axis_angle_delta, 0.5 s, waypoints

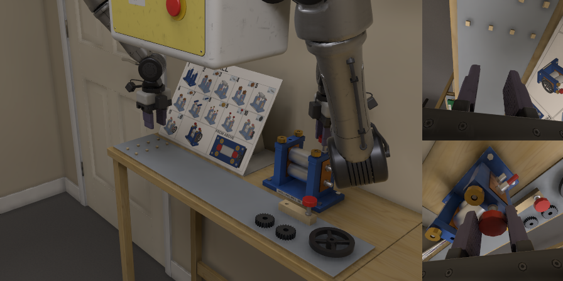R 406 -29 183, 0 0 -100, -55 -83 0, 35. L 238 477 117, 0 -1 -100, 100 -1 0, 34. Base. Camera -568 -680 668, 61 68 -40, 75 -67 1

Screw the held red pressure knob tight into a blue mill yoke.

right position: -0.1 0.3 0.0; rotation: 0.00 0.00 -1.00 10.0; gripper: 5.0
left position: -0.1 0.2 0.0
base: 0.0 0.0 -0.1
